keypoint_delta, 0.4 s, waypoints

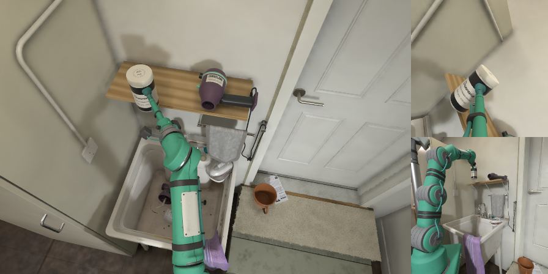R -192 651 584, -44 12 89, 46 -82 34, 0. Camera 1661, 1 85 53, 100 -1 0

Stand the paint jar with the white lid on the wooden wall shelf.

R505504582525495513527495510
